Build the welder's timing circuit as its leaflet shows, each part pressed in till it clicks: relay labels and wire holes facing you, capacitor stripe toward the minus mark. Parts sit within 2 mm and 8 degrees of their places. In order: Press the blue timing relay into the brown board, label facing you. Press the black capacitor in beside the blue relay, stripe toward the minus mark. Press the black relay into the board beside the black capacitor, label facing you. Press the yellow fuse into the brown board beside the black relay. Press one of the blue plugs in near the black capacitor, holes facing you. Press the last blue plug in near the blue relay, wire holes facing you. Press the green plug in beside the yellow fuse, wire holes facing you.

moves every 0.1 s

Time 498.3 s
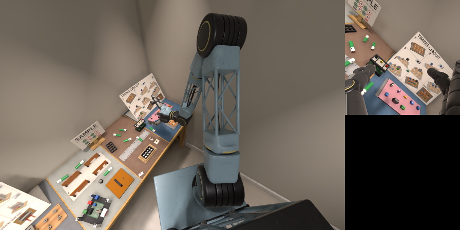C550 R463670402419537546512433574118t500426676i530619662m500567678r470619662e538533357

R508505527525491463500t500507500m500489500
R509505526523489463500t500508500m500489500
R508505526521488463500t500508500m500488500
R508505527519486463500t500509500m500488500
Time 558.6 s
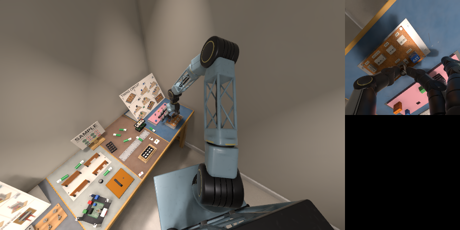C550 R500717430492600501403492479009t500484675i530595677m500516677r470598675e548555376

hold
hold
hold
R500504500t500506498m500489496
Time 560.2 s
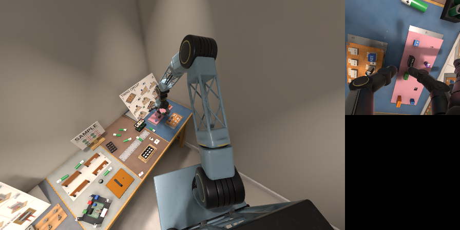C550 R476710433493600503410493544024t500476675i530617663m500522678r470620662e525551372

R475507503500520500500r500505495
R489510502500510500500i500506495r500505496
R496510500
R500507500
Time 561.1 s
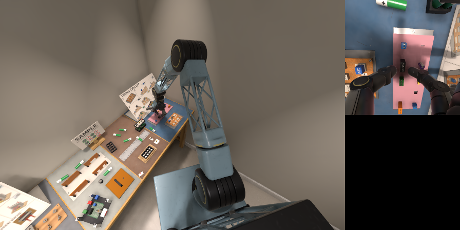C550 R471714434494600504417493555024t500475676i530624657m500523678r470621660e516555372

R499512501500502500500
R499514501r500503497
R500512501500501500500
R500507500
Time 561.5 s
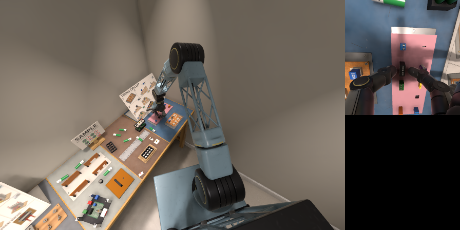C550 R471719435494600504418493557024t500475676i530624657m500522678r470620661e515558374

Rr500503497
hold
Rr500503497
Rt500502500m500500501r500506495
Rt500506500m500496501
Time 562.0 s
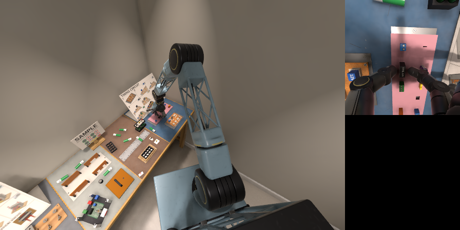C550 R470719435494600504418493557024t500475676i530624657m500523678r470619662e515558375

hold
Rt500506500m500494500
Rt500506500m500494500
Rt500506500m500494500
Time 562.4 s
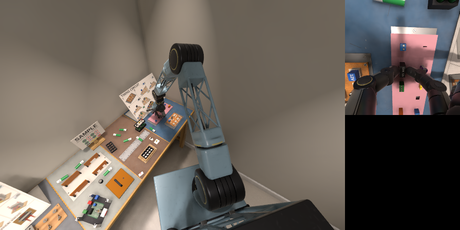C550 R470719435494600504418493557012t500482676i530624657m500517678r470624657e515558375

Rt500506500m500494500
Rt500505498i500498502m500492497r500499501
Rt500509495i500493506m500483492r500496504
Rt500514493m500477488r500491507
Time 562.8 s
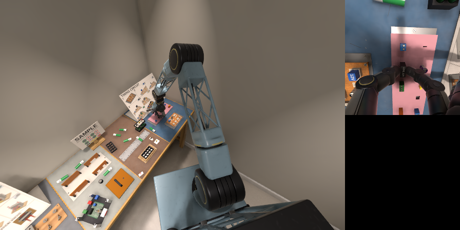C550 R470719434494600504418493557008t500484676i530622659m500515679r470623658e515558375

R500498500i500492506m500478489r500491507
R500487500t500515494i500492506m500478490r500492506
R501477500i500492506r500492506
R507473501i500492505r500492505
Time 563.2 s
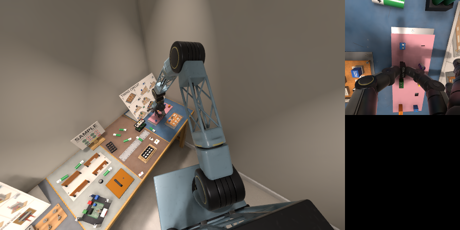C550 R471715434494600504418493557007t500484676i530613666m500514678r470613667e516555373

R515477502i500492505r500492505
R528485504i500492505r500492505
R539493505500499500500i500492505r500492505
R547498506i500492505r500493504
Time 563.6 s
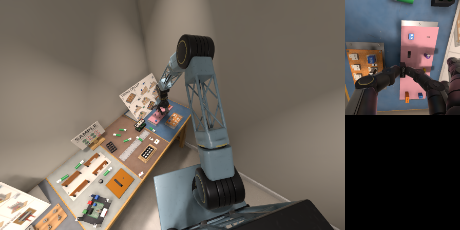C550 R481708436494600505418492556007t500484676i530603672m500514678r470603673e524550371

R550500507499499500500
R549501506499499501500
R545501506
R533505505i500501499r500498500
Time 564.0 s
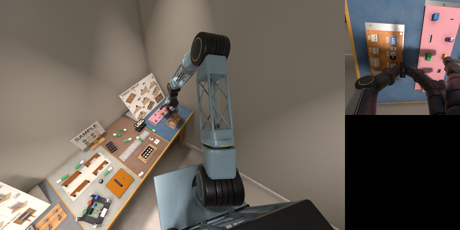C550 R501708438493600504417492555007t500484676i530598676m500514678r470599675e537549371

R521510503
R510515502i500500499r500498501
R504515501i500498500r500498501
R501509500i500497501
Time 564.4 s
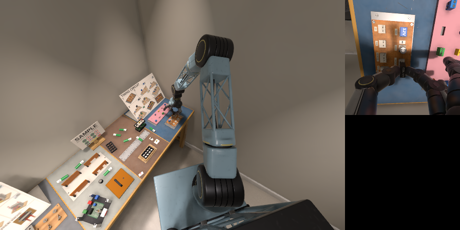C550 R507713439493600504417492555007t500484676i530597675m500514678r470596676e541552374

hold
R500500499500499500500
hold
hold
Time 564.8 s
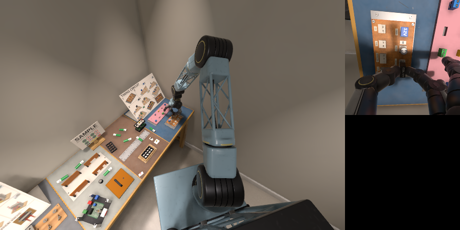C550 R507714439493600503417492554007t500484676i530595676m500514678r470595676e541553374

hold
R500500500
R500501501
hold
R500501500
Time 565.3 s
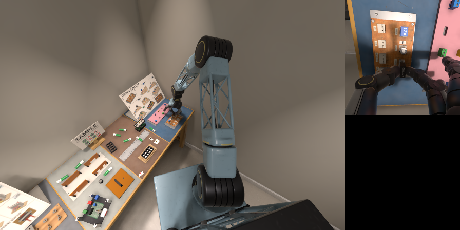C550 R507715439493600503417492555007t500484676i530595676m500514678r470595676e541553375

R500503500
R500505500
R500506500
R500506500
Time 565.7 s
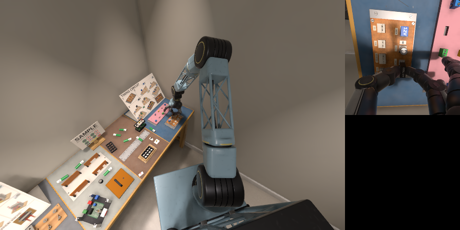C550 R507715439493600503417492555007t500484676i530595676m500514678r470595676e541554375

R499508500
R499509500
R500509499
R500509499
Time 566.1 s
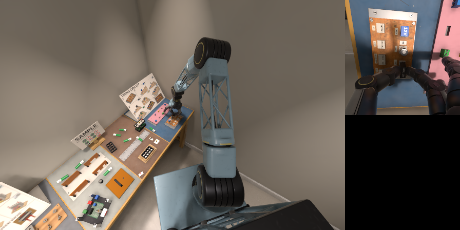C550 R507717439493600503417492554007t500485675i530595676m500515678r470595676e540555376

R500508500
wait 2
R499504500t500507498m500488496
R499500500t500500501m500499500
Rt500499500m500501500
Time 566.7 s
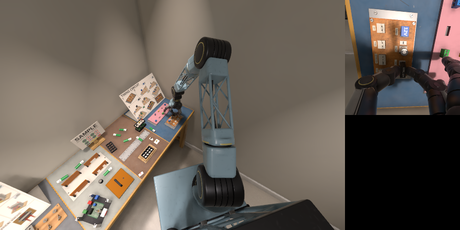C550 R507716439493600503417492555009t500484676i530595676m500516678r470595676e540554376

R499499500
R499493500t500500499
R499485501500501500500t500499499m500500499
R497482501500506500500t500496499m500504500
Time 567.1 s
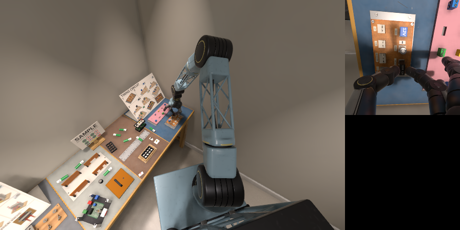C550 R506713439493600504417492556011t500482676i530595676m500516678r470595676e540552374

R494485502500513499500m500504500
R490491503499524499500t500496500i500513493r500513493
R485495505499534499500i500520489r500517491
R482499506499541499500i500520488r500520488
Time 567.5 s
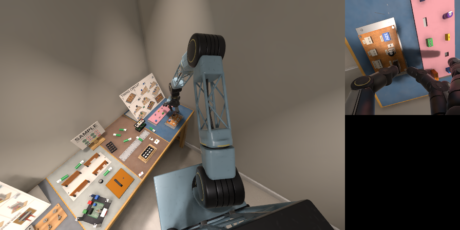C550 R502709441495600505444493583019t500478675i530610668m500520678r470608670e532549371

R479501506499545499500i500516489r500516489
R479501506498547499500i500511491r500513490
R480500507498547499500
R480500507499546499500i500503497r500505496
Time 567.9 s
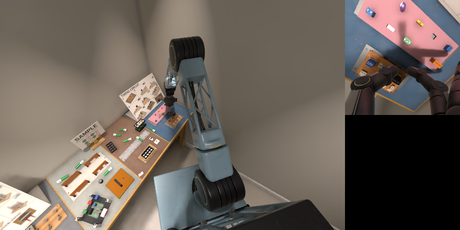C550 R493709444499600505508496600019t500478675i530621660m500520678r470623658e514551369

R479500507499546499500i500504496
R479500507499546499500
R480501507499547499500r500501499
R480501508499547500500i500503497
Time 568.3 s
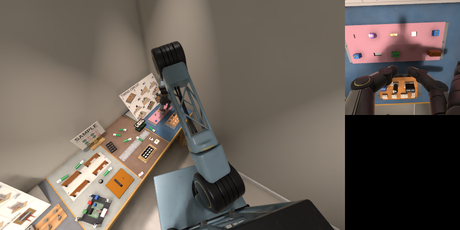C550 R485709447501600503569497572019t500478675i530621660m500520678r470623658e497556366

R480501507499546500500
R480500507499546500500r500502498
R480500507499546500500i500503497
R480500508500547500500
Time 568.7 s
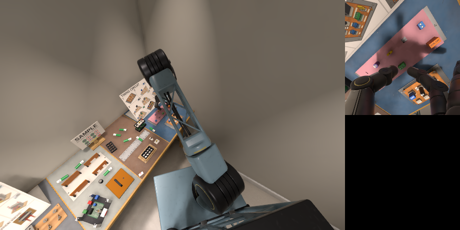C550 R476709450501600500599499514019t500478675i530619662m500520678r470623659e484563364

R481501507500546500500i500503497
R481500507500543501500i500503497
R484501506500539501500i500503497
R488507505500529500500i500507494
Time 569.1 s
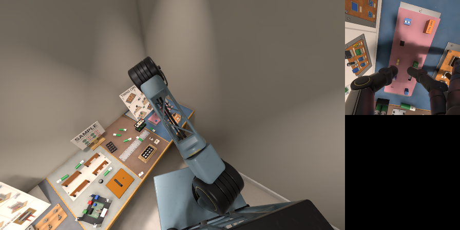C550 R469709453500600500590500455019t500478675i530617663m500520678r470623659e474569362

R492514502500519500500
R496517501501510500500
R500517501i500503497
R500511500
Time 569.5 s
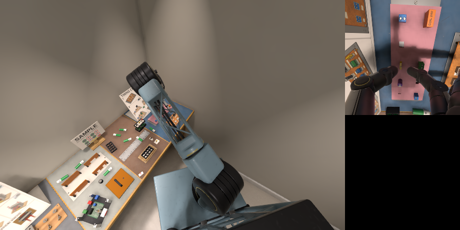C550 R467715453500600500583500444019t500478675i530624657m500520678r470623659e471575362

hold
hold
hold
R499505501499499500500
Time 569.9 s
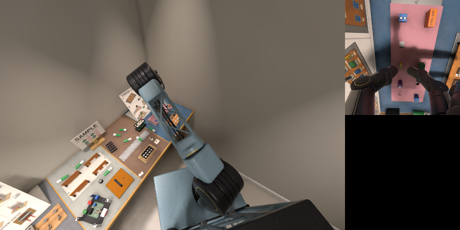C550 R467716453500600501583500445019t500478675i530625657m500520678r470623659e471576363

R498509502
R498510502
R499506502
R500503500
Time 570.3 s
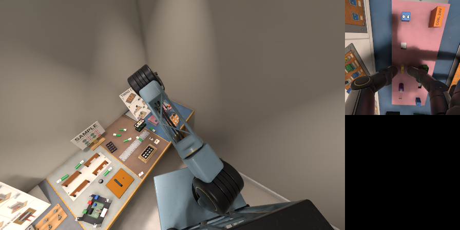C550 R467720454500600500584500445019t500478675i530625657m500520678r470623659e471579364

R500502500
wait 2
Rt500501500m500499500r500502498
Rt500499500
Rt500503499i500498502m500494498r500501499
Rt500500501i500501500m500499500r500503498
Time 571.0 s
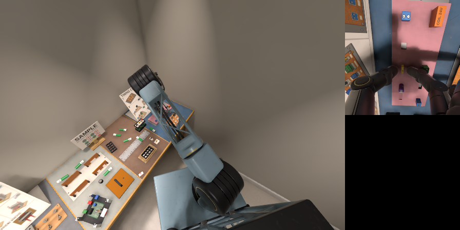C550 R466720454500600500584500445018t500478675i530625657m500519678r470622659e471579364

hold
Rt500504499i500498501m500494498r500501499
Rt500510496i500494505m500484494r500494505
Rt500514494i500491507m500479491r500493506
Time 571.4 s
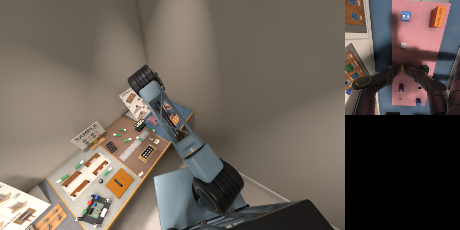C550 R466720454500600500584500445007t500482675i530620661m500512675r470623659e471579364

Ri500493506r500492506
Rt500497501i500509493m500506503r500505496
Rt500500501i500509492m500502502r500502498
Rt500502500i500502498m500498500r500494504
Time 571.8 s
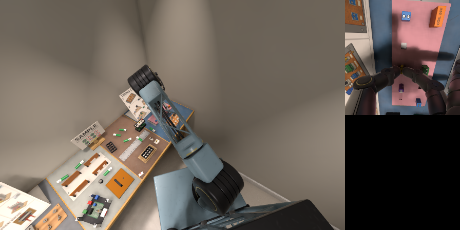C550 R466720454500600500584500445003t500484674i530619662m500510676r470621660e471579364

Rt500502500i500494504m500497499r500492506
Rt500501500i500495504m500499500r500492506
R501501500t500500501i500501500m500501501r500492505
R502501499t500499501i500505496m500502501r500495503
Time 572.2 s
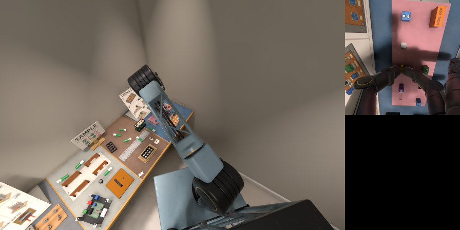C550 R466720454500600500584500445003t500484674i530610669m500510676r470611668e471579364

Ri500506495m500502501r500499500
Ri500506495r500505497
Ri500508494m500501501r500507496
Rt500499501i500509493m500504501r500507495
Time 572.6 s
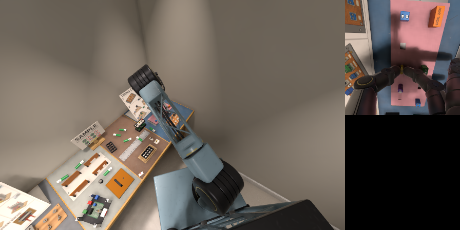C550 R467720454500600500584500445005t500483675i530612667m500512677r470613666e471579364

Rt500501500i500509493m500499500r500505496
Rt500505499i500504496m500492497r500502498
Rt500510496i500499500m500484493r500496503
Rt500512495i500495504m500481491r500492505
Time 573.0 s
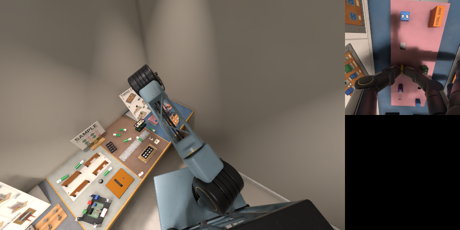C550 R467720454500600500584500445001t500485675i530618662m500509676r470616664e471579364

Rt500512495i500492506m500483492r500492505
Ri500492506r500492505
Ri500492505r500492505
Ri500492505r500492504
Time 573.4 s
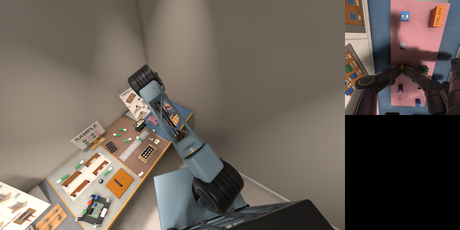C550 R467720454500600500584500445000t500486675i530610669m500509676r470606670e471579364

R500496500i500492505r500492504
R500485500i500492504r500493504
R502475499500498500500
R507472498500494500500i500496502r500496502
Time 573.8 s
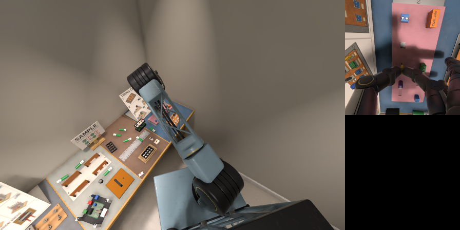C550 R467715453500600500584500446000t500486675i530600674m500509676r470597675e472575363

R515478495500487500500i500495502
R527487491499477500500
R536494488499469500500
R543497486499464501500
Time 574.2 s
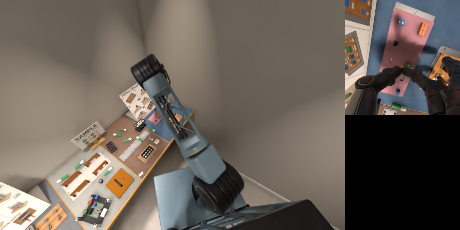C550 R475709451500600500595500468000t500486675i530596676m500509676r470595676e479566363

R545498485499461501500
R547499484499460500500
R547500483499459500500
R547500483499459500500
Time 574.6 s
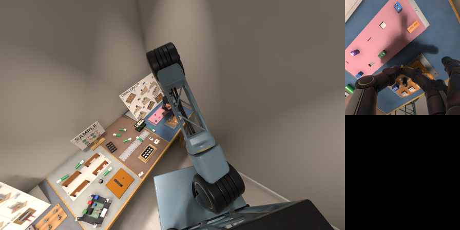C550 R496709444501600499595499530000t500486675i530595676m500509676r470595676e495556366

R546499485500460500500
R543499486500463500500
R537501487499468500500
R527505491499477500500
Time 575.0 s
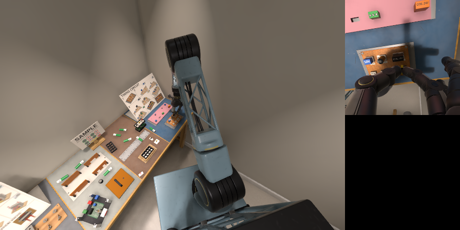C550 R514709438502600500567499574000t500486675i530595676m500509676r470595676e512549367

R517511494499486500500
R508515497500494500500
R502515498500498500500
hold
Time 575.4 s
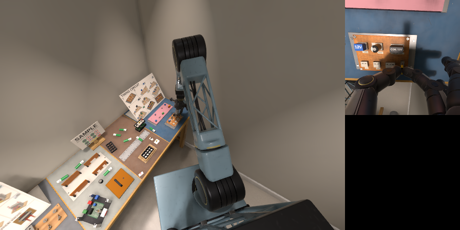C550 R518714436502600499556500583000t500486675i530595676m500509676r470595676e516551370

hold
hold
R501500500
hold
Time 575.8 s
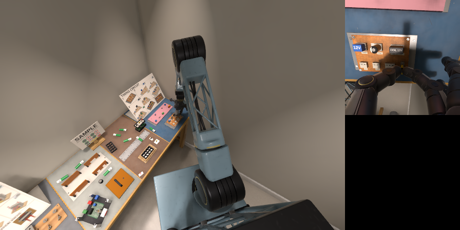C550 R518715436502600499556499583000t500486675i530595676m500509676r470595676e516552370

hold
R500500500
R500501500
R500503500
R500504500
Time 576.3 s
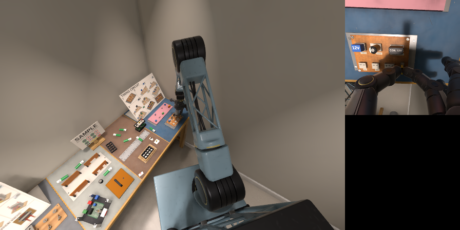C550 R518716436502600499556499583000t500486675i530595676m500509676r470595676e516552371

R500505500
R500505500
R501506500
R501507500
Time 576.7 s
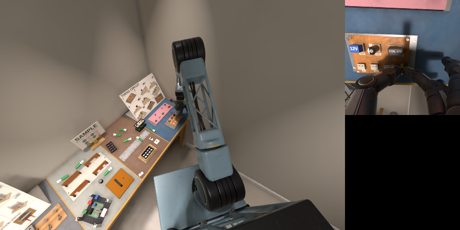C550 R519717436502600499556499583000t500486674i530595676m500509676r470595676e516553372

R500508500
R500508500
R500509500
R500509500
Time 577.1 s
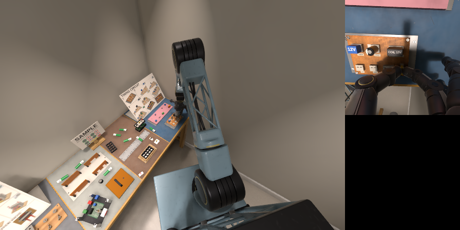C550 R518719437502600499556499583000t500486674i530595676m500509676r470595676e516554372

hold
hold
hold
R500503500t500510496m500486494
R500501500t500505498m500493498
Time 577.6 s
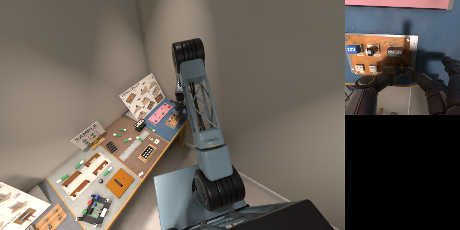C550 R518719436502600499556499583000t500486674i530595676m500509676r470595676e516554372

R500500500t500499500m500499500
R500498500m500500499
R500490500m500500499
R499480500t500499500m500500499
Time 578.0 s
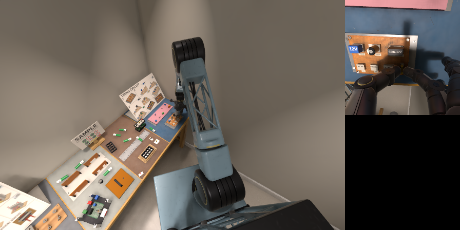C550 R518716436502600499556499583003t500485675i530595676m500510675r470595676e516553371

R494475498t500498500m500501500
R486479496t500493500i500512494m500508501r500512494
R474487494500499500500t500491501i500520489m500512502r500517491
R464494492t500492501i500520488m500511502r500517490
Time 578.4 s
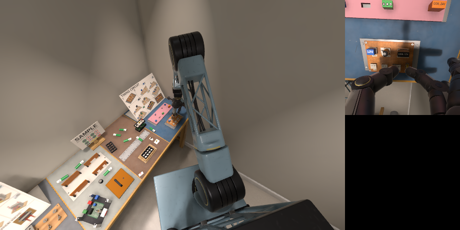C550 R511709434502600500556499583017t500478675i530609669m500519677r470607670e513548366

R455498489501500500500i500516489r500516489
R451500488501500500500t500497501i500511491m500504501r500513490
R450500488i500508494r500510492
R451500488501499500500r500506495
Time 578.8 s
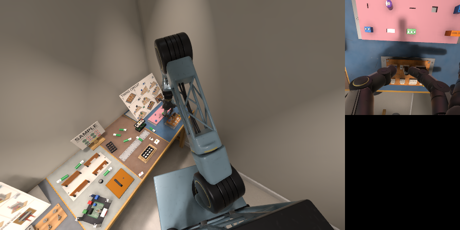C550 R491708430502600501556498583026t500475676i530623659m500524678r470622659e502547361

R451500488t500499500i500503498r500504497
R451500488501500500500
R453500489501500500500
R458501490
